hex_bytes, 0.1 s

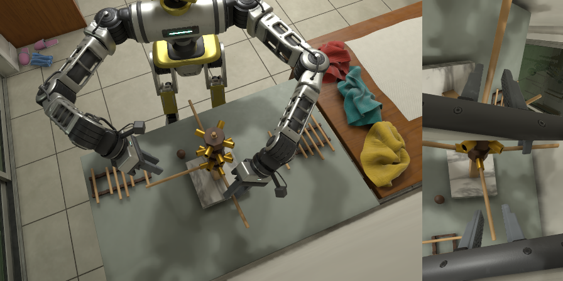R -180 715 254, 56 83 -8, 42 -37 -83, 30. L 30 807 193, -58 71 -40, -72 -68 -15, 30. Base. Camera 1005, -4 91 42, 100 4 0

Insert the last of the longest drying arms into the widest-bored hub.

800800800800800800BB37F7802781800800800BB2800800800
